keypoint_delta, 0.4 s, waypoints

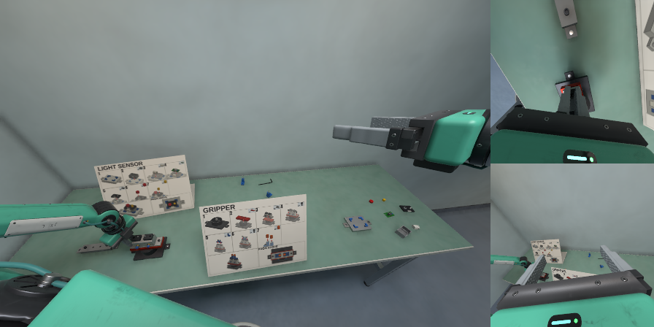R 201 131 256, -51 32 80, 86 11 51, 110. L -486 702 323, 0 100 0, 32 0 95, 9. Base. Head 15 40. Camera 1638, 0 64 77, 100 0 0

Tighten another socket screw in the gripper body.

R501500499499500501499500501 L500499496481501516519501486 B500500500
